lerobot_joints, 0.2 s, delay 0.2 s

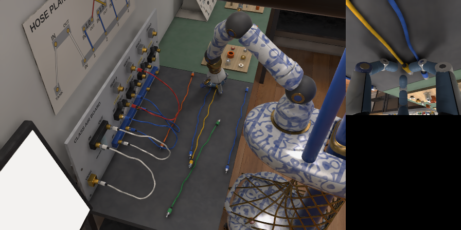R joints -7 48 -25 112 4 24 35, 458 -172 806, -7 -28 -96, 66 -73 17, 26, tips 0 -21 132, 18 11 132, -18 10 132. Torso joints 551. Base. Camera -54 1099 2029, 36 -59 -72, -86 -52 -1
{"j1.pos": -7.0, "j2.pos": 47.7, "j3.pos": -25.4, "j4.pos": 111.6, "j5.pos": 3.6, "j6.pos": 24.4, "j7.pos": 34.8, "grip.pos": 18, "thumb_x.pos": 0.0, "thumb_y.pos": -21.2, "thumb_z.pos": 132.3, "index_x.pos": 18.2, "index_y.pos": 10.9, "index_z.pos": 132.1, "middle_x.pos": -18.3, "middle_y.pos": 10.3, "middle_z.pos": 132.3, "t1.pos": 551.4, "forward.pos": 0.0, "left.pos": 0.0, "turn_left.pos": 0.0}

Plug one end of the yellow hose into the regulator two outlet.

{"j1.pos": -6.7, "j2.pos": 48.5, "j3.pos": -25.1, "j4.pos": 111.3, "j5.pos": 3.8, "j6.pos": 23.9, "j7.pos": 34.8, "grip.pos": 19, "thumb_x.pos": 0.0, "thumb_y.pos": -21.2, "thumb_z.pos": 132.3, "index_x.pos": 18.1, "index_y.pos": 10.7, "index_z.pos": 132.1, "middle_x.pos": -18.9, "middle_y.pos": 10.4, "middle_z.pos": 132.0, "t1.pos": 551.3, "forward.pos": 0.0, "left.pos": 0.0, "turn_left.pos": 0.0}
